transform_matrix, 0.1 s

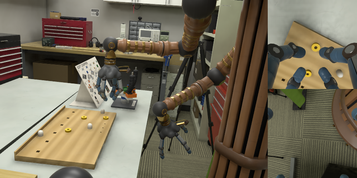R 361 17 620, 5 -52 -85, -13 84 -52, 195, tips 0 -110 179, 109 0 179, 0 109 179, -109 0 179. L 544 371 892, 0 0 -100, -79 -61 0, 46, tips 0 33 179, 33 0 179, 0 -33 179, -33 0 179. Base. Camera -601 907 1311, 82 -50 -28, -50 -86 7
right matrix: -0.990 -0.133 0.047 0.361 -0.138 0.845 -0.517 0.017 0.030 -0.518 -0.855 0.620; gripper: 0.195; thumb: 0.000 -0.110 0.179; index: 0.109 0.000 0.179; middle: 0.000 0.109 0.179; ring: -0.109 0.000 0.179
left matrix: 0.608 -0.794 0.000 0.544 -0.794 -0.608 -0.005 0.371 0.004 0.003 -1.000 0.892; gripper: 0.046; thumb: 0.000 0.033 0.179; index: 0.033 0.000 0.179; middle: 0.000 -0.033 0.179; ring: -0.033 0.000 0.179
base: 0.000 0.000 0.000

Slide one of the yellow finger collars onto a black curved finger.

right matrix: -0.990 -0.133 0.046 0.361 -0.138 0.844 -0.518 0.017 0.030 -0.520 -0.854 0.620
left matrix: 0.608 -0.794 0.005 0.537 -0.794 -0.608 0.000 0.383 0.003 -0.004 -1.000 0.854; thumb: 0.000 0.032 0.179
